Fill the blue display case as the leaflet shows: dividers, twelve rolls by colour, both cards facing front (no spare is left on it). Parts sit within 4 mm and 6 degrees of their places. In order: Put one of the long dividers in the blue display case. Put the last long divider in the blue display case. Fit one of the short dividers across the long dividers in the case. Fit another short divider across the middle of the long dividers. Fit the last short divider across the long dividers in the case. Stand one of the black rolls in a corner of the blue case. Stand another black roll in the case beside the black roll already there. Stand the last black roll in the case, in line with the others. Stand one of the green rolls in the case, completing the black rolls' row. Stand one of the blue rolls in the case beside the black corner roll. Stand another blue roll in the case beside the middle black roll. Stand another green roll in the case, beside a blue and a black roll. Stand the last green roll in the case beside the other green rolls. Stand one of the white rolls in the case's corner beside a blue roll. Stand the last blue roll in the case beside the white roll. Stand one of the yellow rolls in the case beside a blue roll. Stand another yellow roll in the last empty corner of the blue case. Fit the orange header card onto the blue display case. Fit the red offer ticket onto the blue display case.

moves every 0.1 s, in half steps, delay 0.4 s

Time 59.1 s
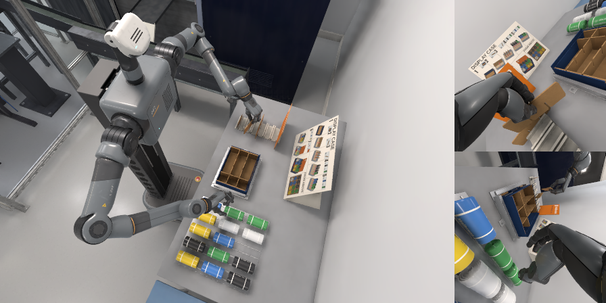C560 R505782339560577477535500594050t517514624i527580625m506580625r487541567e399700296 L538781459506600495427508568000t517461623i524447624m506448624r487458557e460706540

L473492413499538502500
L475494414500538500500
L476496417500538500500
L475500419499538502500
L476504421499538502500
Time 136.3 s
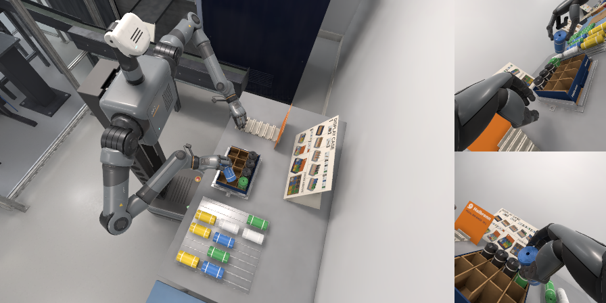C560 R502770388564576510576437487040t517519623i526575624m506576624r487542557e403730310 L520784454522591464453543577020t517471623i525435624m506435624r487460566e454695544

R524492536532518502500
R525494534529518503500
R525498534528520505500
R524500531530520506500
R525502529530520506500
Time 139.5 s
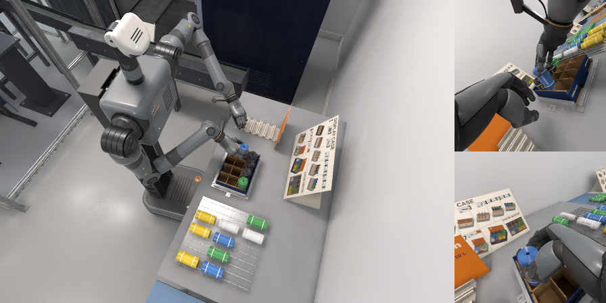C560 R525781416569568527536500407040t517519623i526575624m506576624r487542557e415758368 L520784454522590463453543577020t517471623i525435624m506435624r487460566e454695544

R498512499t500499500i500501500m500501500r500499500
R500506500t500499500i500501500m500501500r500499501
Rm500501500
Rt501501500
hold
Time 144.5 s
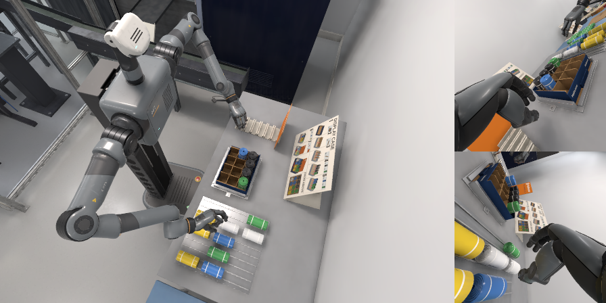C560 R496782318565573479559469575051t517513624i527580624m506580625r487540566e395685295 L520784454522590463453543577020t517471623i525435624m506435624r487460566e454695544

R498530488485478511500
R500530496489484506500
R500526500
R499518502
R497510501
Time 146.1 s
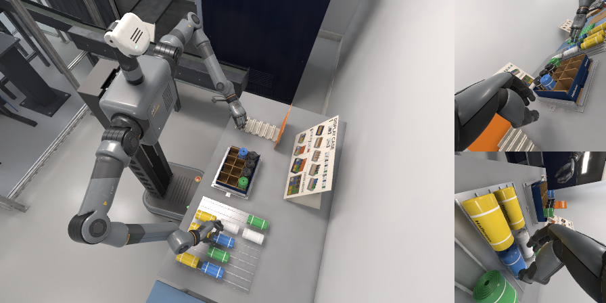C560 R493797309561576478535500594051t517513624i527580624m506580625r487540566e402691294 L520784454522590464453543577020t517471623i525435624m506435624r487460566e454695544

R500520500t500503500i500499500m500498500
R500512500t500508499i500497500m500496499r500500499
R499510502t501516498i499493499m500492498r500500497
R501508503499498502500t502526494i499487498m500488496
Rt504532491i499483497m500486496r500500497
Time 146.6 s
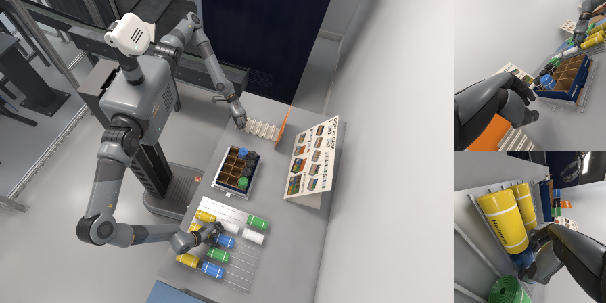C560 R494807310561576478535500594051t517513624i527580624m506580625r487540566e403699295 L520784454522591464453543577020t517471623i525435624m506435624r487460566e454695544

R500506500r500500497
Rt504532491i499483497m500486497
Rt504531492r500500497
Rt504528493i499485497m500487497
R500500500t504531491i499484497m500486496r500501497
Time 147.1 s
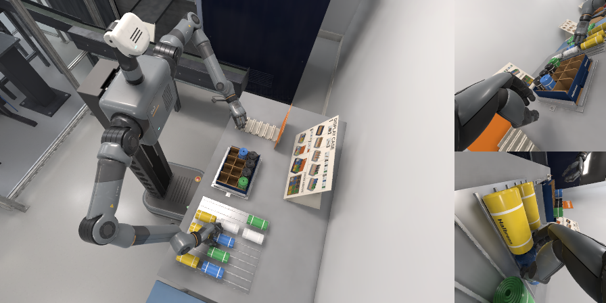C560 R493808310561577478534500594040t516519623i526576624m506575623r487541563e404700295 L520784454522590463453543577020t517471623i525435624m506435624r487460566e454695544

R500492500t505533490i499483497
R501478503503502499500r500501498
R500458504508506497500t504526493i499486497m500489497r500501498
R498448506514510493500t503522495i499487498m500490497
R500446511522514488500r500501499e481472499
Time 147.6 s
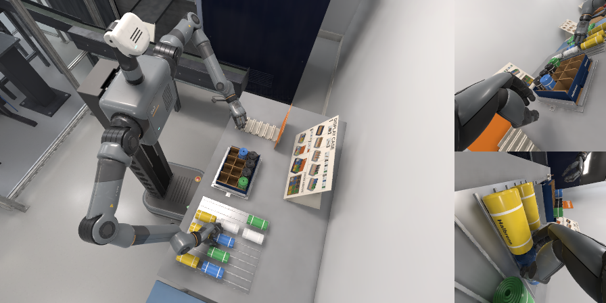C560 R493808310560577478534500594040t516519623i526576624m506574624r487541559e404700295 L520784454522590463453543577020t517471623i525435624m506435624r487460566e454695544

R500450515526518485500t503526494i499485498m500489497e480480501
R503454519528520483500t503529492i499483497m500487496e482484501
R503456525528518483500t503532490i499482496m500485495
R503456529528518483500
R504458534528518483500
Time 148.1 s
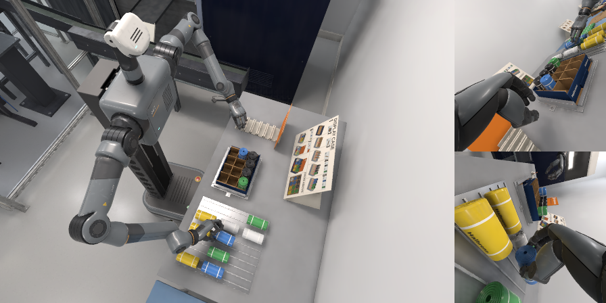C560 R494796312563575483542485589040t517519623i526577625m506575624r486543556e400694295 L520784454522590463453543577020t517471623i525435624m506435624r487460566e454695544

R505460536528516483500t504532490
R506460539530516484500
R507464542531516487500
R508466544531514487500
R509466547531514487500
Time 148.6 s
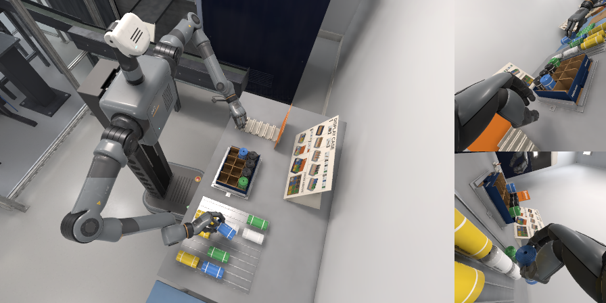C560 R495784320572569490553456573039t516519623i526576625m506574624r486543556e396690295 L520784454522590463453543577020t517471623i525435624m506435624r487460566e454695544

R507468551531514487500
R509470553533514488500
R510472554532514489500
R510474554532514491500
R512476557533512492500e498542510
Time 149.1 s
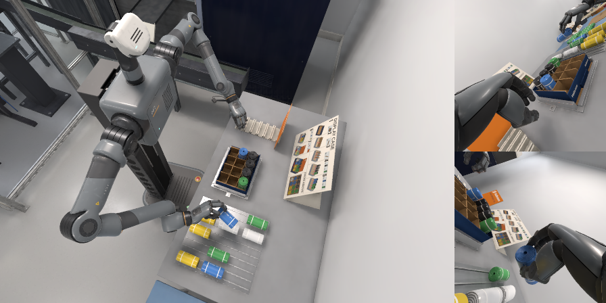C560 R497774332579561499555431547039t516519623i526576625m506574624r486543556e393693296 L520784454522590464453543577020t517471623i525435624m506435624r487460566e454695544

R512478557533512492500e501548513
R511480558535512493500e501554518
R511482558535512495500
R513484559534512496500
R513486557534512496500
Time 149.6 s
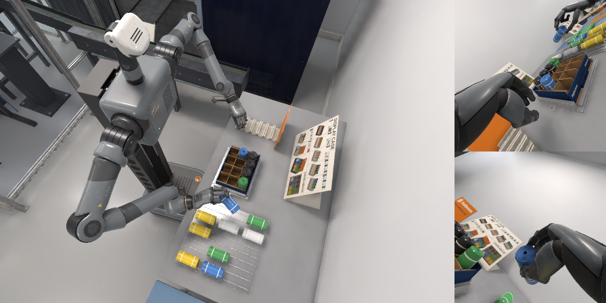C560 R500767347584554506552416515039t516519623i526576625m506574624r486543556e392703298 L520784454522590464453543577020t517471623i525435624m506435624r487460566e454695544

R515488558535512499500
R515488558535512499500
R513490557534512501500
R512494555535512504500
R514496555535510505500
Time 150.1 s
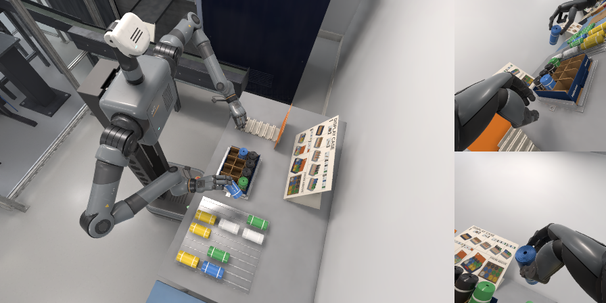C560 R504763363587547512549415481039t516519623i526576625m506574624r486543556e392719305 L520784454522591464453543577020t517471623i525435624m506435624r487460566e454695544

R515498554534510507500e518550546
R514500551533512509500e519548549
R515502547533512509500
R516506545534512512500
R515508543533512515500
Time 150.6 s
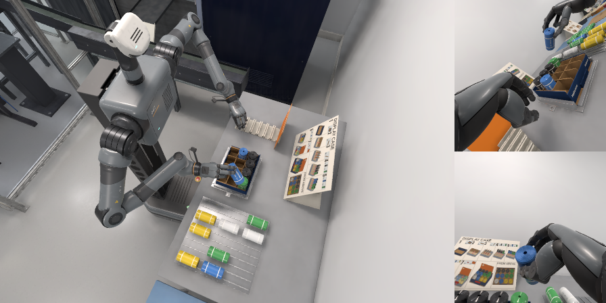C560 R508761379587545517547429448039t516519623i526576625m506574624r486543556e394736317 L520784454522591464453543577020t517471623i525435624m506435624r487460566e454695544

R516508541529512518500
R517510537528512520500
R516514535528514520500
R516516530526514521500
R515520526524512525500
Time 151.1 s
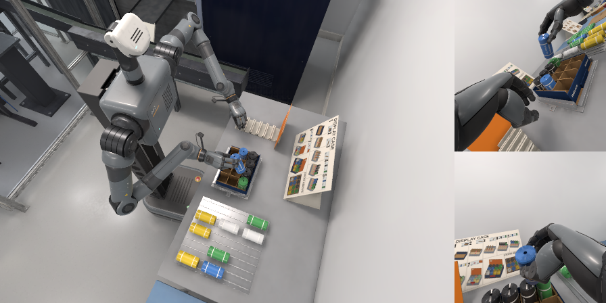C560 R512763391584549522546455424039t516519623i526576625m506574624r486543556e398748332 L520784454522590464453543577020t517471623i525435624m506435624r487460566e454695544

R514522523524512527500
R517524518519512523500
R516526513516510519500
R511526509509506515500
R505524504504502506500
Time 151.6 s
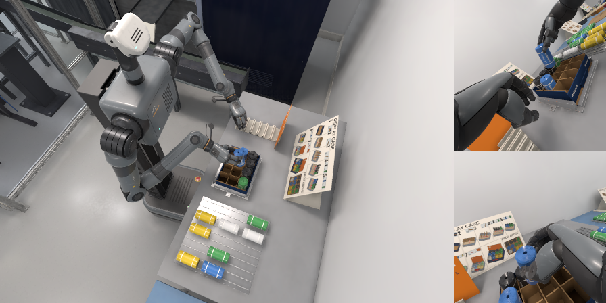C560 R516768400575561525542486410039t516519623i526576625m506574624r486543556e404755348 L520784454522590464453543577020t517471623i525435624m506435624r487460566e454695544

R500516500
R497510497500500500500
R498506499
hold
Rt505532490m500486496
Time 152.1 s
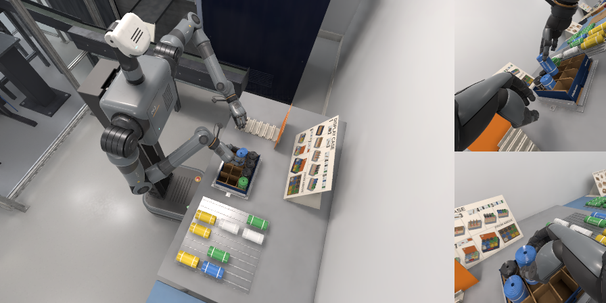C560 R519775403568568527537500407039t516519623i526576625m506574624r486543556e408757357 L520784454522590463453543577020t517471623i525435624m506435624r487460566e454695544

hold
hold
R498504499
R499510502501502498500
R498512504
R499514502500500500500
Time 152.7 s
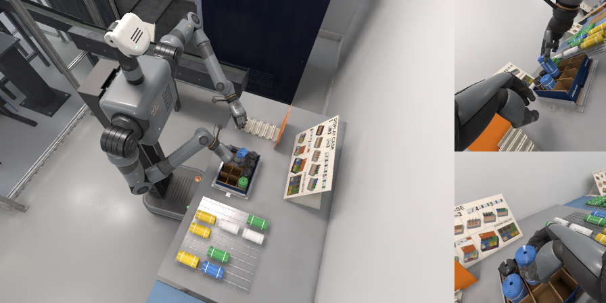C560 R519776403568568527537500407039t517519623i526576625m506574624r486543556e408757357 L520784454522590463453543577020t517471623i525435624m506435624r487460566e454695544

R500518500
R498526499
R498538499
R498544499
R498540499
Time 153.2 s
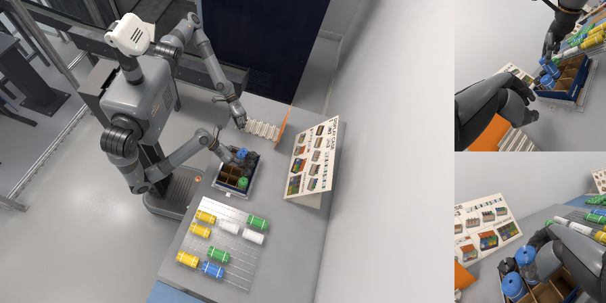C560 R519779404569567527536500407040t517519623i526577625m506574624r486543556e407757357 L520784454522590463453543577020t517471623i525435624m506435624r487460566e454695544

R500532500t503525494i499486497m500490497
R500522500t501508499i500495499m500496499
R500514500t500499500i500501500m500501500
Rt500499500i500501500m500501500
Rt500499500i500502500m500502500
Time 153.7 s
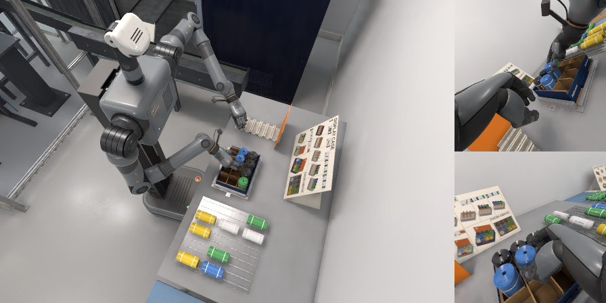C560 R519789403569567527537500407040t517519623i526577625m506574624r486543556e407757357 L520784454522590464453543577020t517471623i525435624m506435624r487460566e454695544

Ri500501500m500501500
R498500499
Rt501501500i500498500m500499500r500497510
Rt501504500
Ri500499500
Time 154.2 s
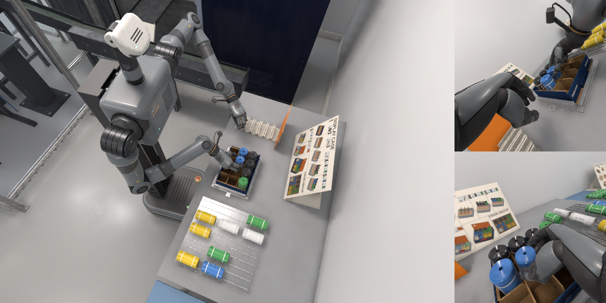C560 R519792403569567527537500407044t516517624i526579625m506576624r486543556e407757357 L520784454522590464453543577020t517471623i525435624m506435624r487460566e454695544

R500504500t500501500i500501500m500501500
R500500500t500497500m500503500
R501494498t500496500i500501500m500504500
R501480498499498497500t500496500i500501500
R502464496497496497500
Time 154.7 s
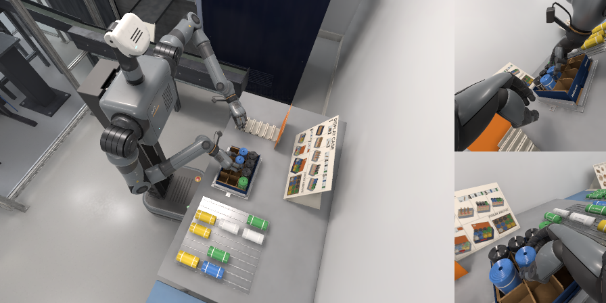C560 R519792403569567527537500407043t517517624i526578625m506576624r487540566e407757357 L520784454522590463453543577020t517471623i525435624m506435624r487460566e454695544

R500456494492490493500t500499500
R500458489487482484500
R502462484480478479500e498486441
R504464480479476478500
R503468476478476480500
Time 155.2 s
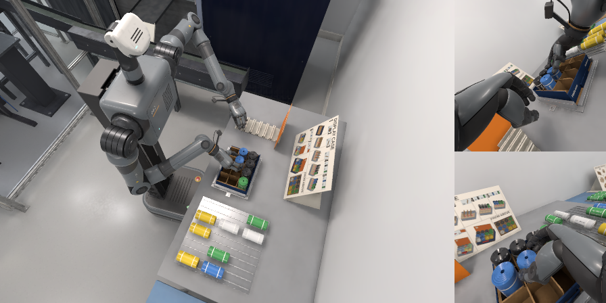C560 R519788403569567527538498407050t517513624i527580625m506580624r487540566e406757356 L520784454522590463453543577020t517471623i525435624m506435624r487460566e454695544

R504472474475478481500
R506474470473480482500
R507478468472480484500
R507478466470480483500
R507482462469482485500
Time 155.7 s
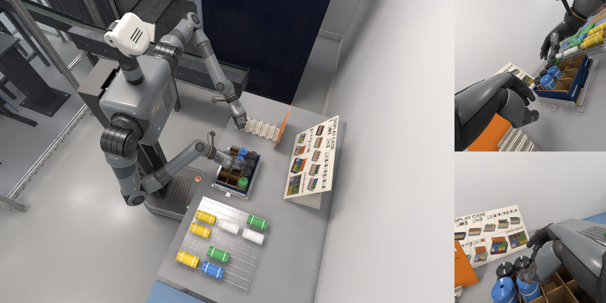C560 R520778398574559531553475419051t517513624i527580625m506581624r487540566e406753342 L520784454522590464453543577020t517471623i525435624m506435624r487460566e454695544

R508486460469484487500
R508486458469484487500
R509488456468484489500
R509492456467484491500
R510496454466484493500
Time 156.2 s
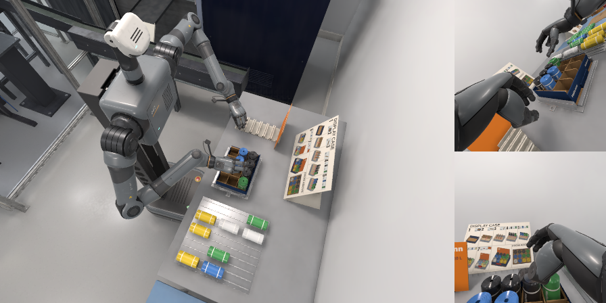C560 R522772389577556529561447441051t517513624i527580625m506581624r487540566e406746327 L520784454522590463453543577020t517471623i525435624m506435624r487460566e454696544

R509498452465484495500
R509500452465486495500
R511502453465486495500
R511504453465486496500
R511504453464486498500
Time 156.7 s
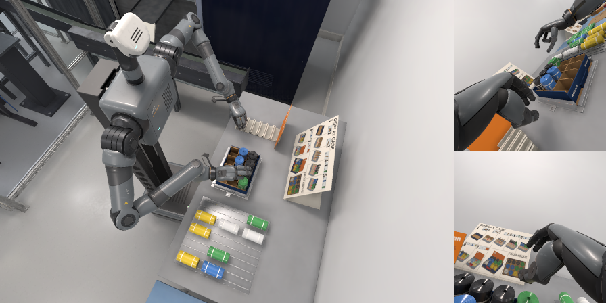C560 R524769377579557524562427471051t517513624i527580625m506581624r487540566e407736314 L520784454522590463453543577020t517471623i525435624m506435624r487460566e454696544

R511508453465486501500
R511508453465486501500
R510512454465486501500
R510514454464484503500
R509514456465484505500
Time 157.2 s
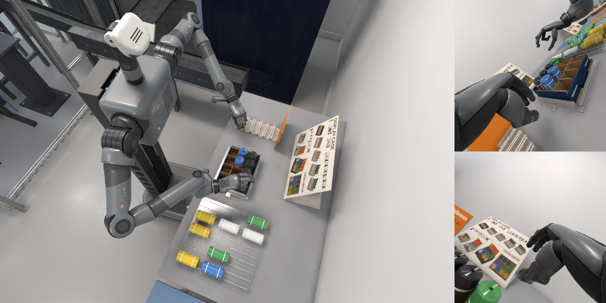C560 R527770364578561515560420506051t517513624i527580625m506581624r487540566e409725305 L520784454522590463453543577020t517471623i525435624m506435624r487460566e454695544

R508514458465486505500
R508518458465486505500
R510520461467484508500
R509520463467484508500
R507522466468484509500
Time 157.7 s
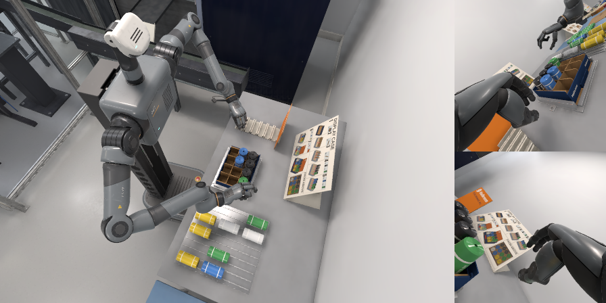C560 R530773351575565505558430541051t517513624i527580625m506581624r487540566e412715300 L520784454522590463453543577020t517471623i525435624m506435624r487460566e454695544

R508524469468482511500
R507526473468482511500
R505526476469482513500
R506526479469482513500
R508528481469482513500
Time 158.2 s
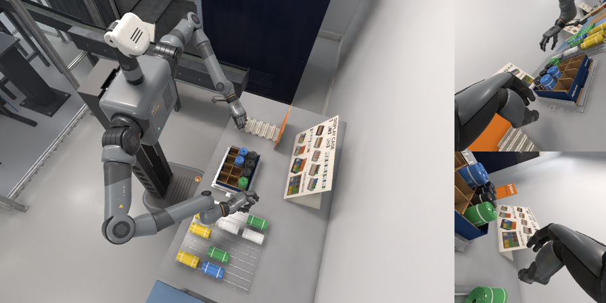C560 R532779340571570494554451569051t517513624i527580625m506581624r487540566e417708297 L520784454522590464453543577020t517471623i525435624m506435624r487460566e454695544

R504530484470480516500
R503528488474482515500
R501532492479486513500
R502530496486490507500
R501524498492496503500
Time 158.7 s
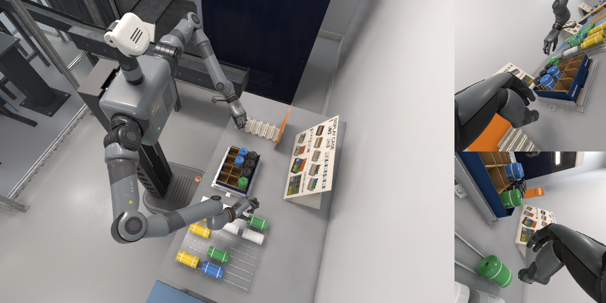C560 R534787334565574484543481588051t517513624i527580625m506581624r487540566e430696296 L520784454522591464453543577020t517471623i525435624m506435624r487460566e454695544

R498518499
R500510500
R500506500
hold
hold
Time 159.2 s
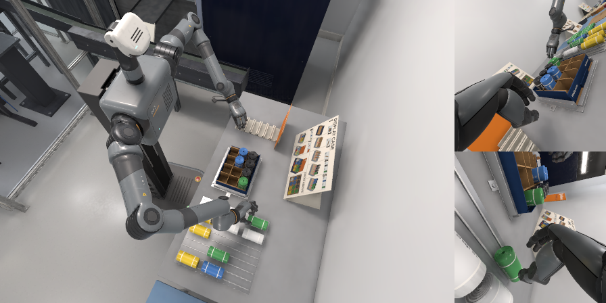C560 R534795331561576478534500594051t517513624i527580625m506581624r487540566e443690299 L520784454522590464453543577020t517471623i525435624m506435624r487460566e454695544

hold
R499518497
R498536495500502500500
R498542495
R499538497
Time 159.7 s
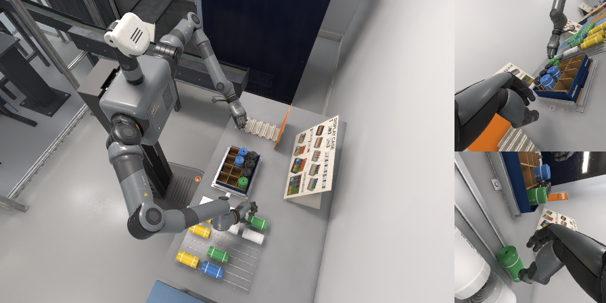C560 R534797331560577478534500594051t517513624i527580625m506581624r487540566e443692300 L520784454522590464453543577020t517471623i525435624m506435624r487460566e454695544

R499534502
R500526500t500502500i500499500m500498500
R500516500t500505500i500498500
R498510499t500502500
R500506500t500505500i500495500m500495500
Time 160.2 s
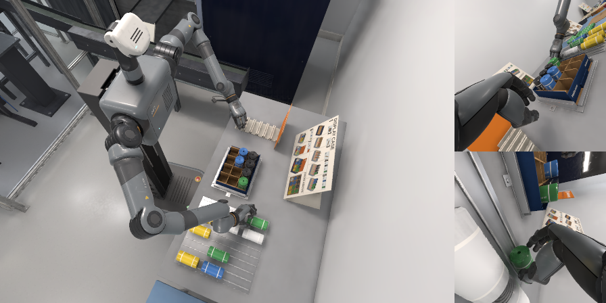C560 R534806330560577478534500594051t517513624i527580625m506581624r487540566e441700301 L520784454522591464453543577020t517471623i525435624m506435624r487460566e454695544

R500506500i500495500
Rt500499500i500499500m500495500
Rt501511498i500495499m500496499
Rt502525494i499489498m500490497r500500497
Rt503535490i499484497m500486496
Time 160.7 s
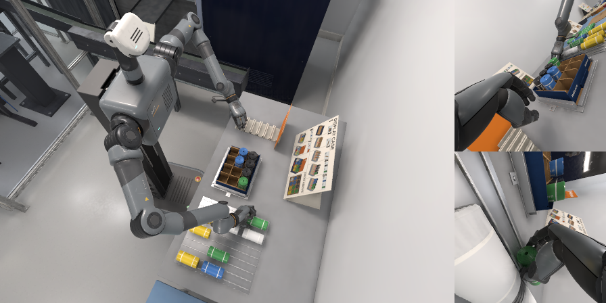C560 R534809330560577478535500594044t517516624i526577625m506577624r487540566e440706302 L520784454522590464453543577020t517471623i525435624m506435624r487460566e454695544

R500500500m500485496r500500497
R499492502t504534490i499482496m500483495r500500497
R499480502502502501500r500500497
R499464502505504498500r500500497
R499452502509508495500
R496446505515516489500r500501497e472478484
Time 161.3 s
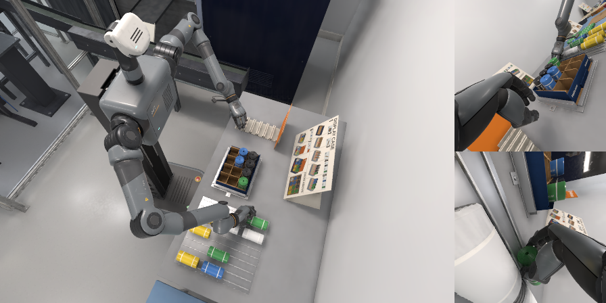C560 R534810330560576478534500594041t516519623i526576625m506576624r487540563e440707302 L520784454522590464453543577020t517471623i525435624m506435624r487460566e454695544

R494446509521522487500e455496484
R489450511525524486500e456500486
R490450515525524486500t505534490r500501499e457500489
R490452520525522486500e458504492
R487456521527522487500e464504494
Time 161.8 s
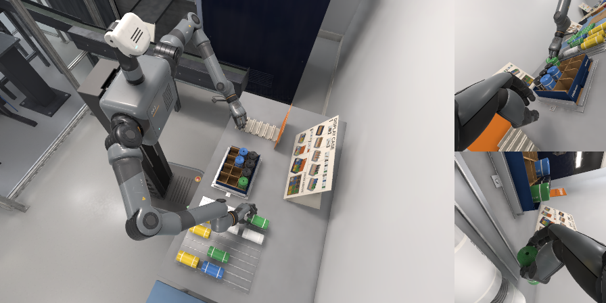C560 R534800331562576479541492591040t516519623i526575625m506576624r487540559e437699299 L520784454522590463453543577020t517471623i525435624m506435624r487460566e454695544

R486456523529522488500r500501499
R486458524529522488500
R484462528529522488500
R483464530528520490500
R483464530530518491500
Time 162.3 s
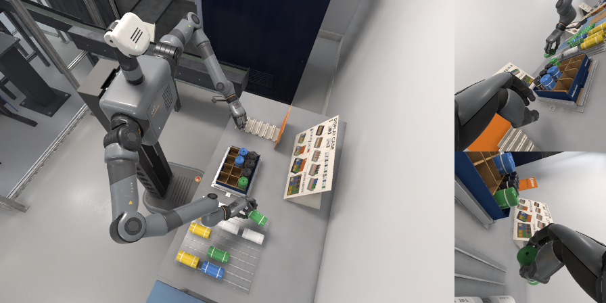C560 R531786336566573482558466574040t517519623i526575625m506576624r487542557e426699296 L520784454522590464453543577020t517471623i525435624m506435624r487460566e454695544

R483466532532518491500
R482468534532518491500
R482470534531518493500
R481474536533518494500
R483474536533516494500
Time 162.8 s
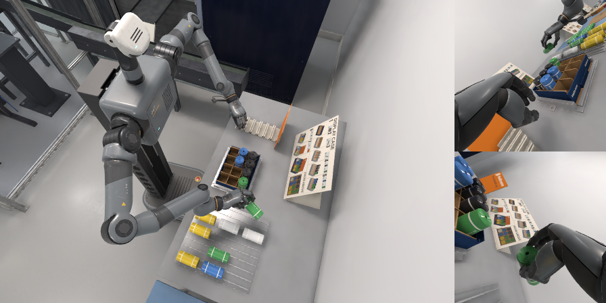C560 R527776343570571489566443549040t517519623i526575625m506576624r486542556e420700295 L520784454522590463453543577020t517471623i525435624m506435624r487460566e454695544

R480476537532516496500
R480480537532516496500
R482482538533514498500
R483484536533514498500
R484486539533516498500
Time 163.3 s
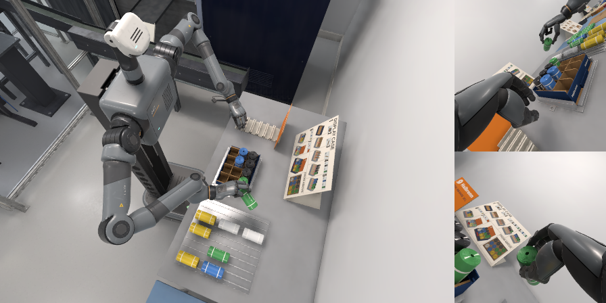C560 R522768353573568498568428517040t517519623i526575625m506576624r486542556e416704296 L520784454522590463453543577020t517471623i525435624m506435624r487460566e454695544

R485488537534516501500
R485490537533514503500
R485492537533514503500
R487496538533516503500
R488498534533516505500
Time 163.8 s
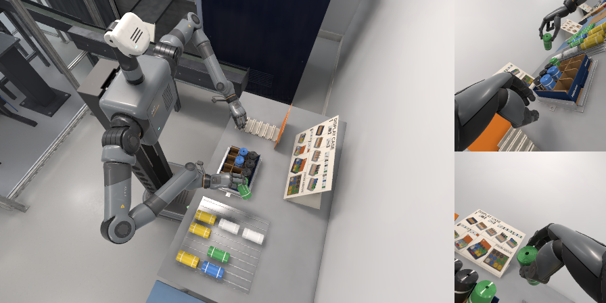C560 R517763363575566508566427483040t517519623i526575625m506576624r486542556e415711298 L520784454522590464453543577020t517471623i525435624m506435624r487460566e454695544

R488500534532516507500
R491502533532516507500
R493506532531518508500e510542528
R494508530531518508500
R497512529530518510500
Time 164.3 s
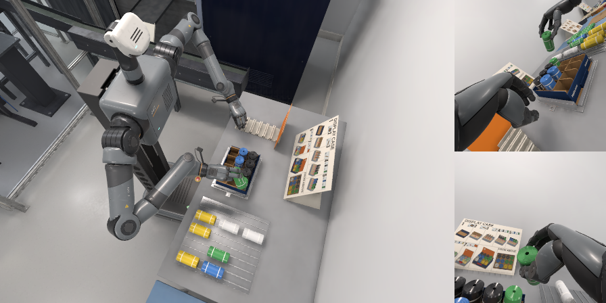C560 R513761374574564519564441451040t517519623i526575625m506576624r486542556e415722303 L520784454522590464453543577020t517471623i525435624m506435624r487460566e454695544

R498514527530518512500
R501516524528520511500
R502520522528522511500
R504522521527522513500
R508526518524522514500
